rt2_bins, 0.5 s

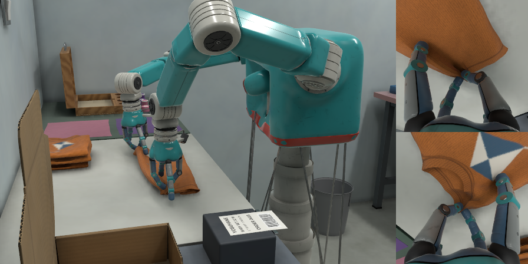R 503 -111 26, -10 -1 -100, 93 37 -9, 0, tips 0 -6 124, 78 0 121, 0 7 123, -84 0 118. L 418 220 26, 1 0 -100, -99 -14 -1, 0, tips 0 7 124, 78 0 121, 0 -6 123, -77 0 121. Base. Camera 443 1283 484, -10 -95 -28, -99 10 0

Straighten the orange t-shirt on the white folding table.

0 129 129 128 128 128 128 160 128 102 133 137 128 121 128 158 137 123 128 125 131 128 126 128 128 128 161 128 153 134 135 128 123 128 97 138 119 128 122 128 128 128
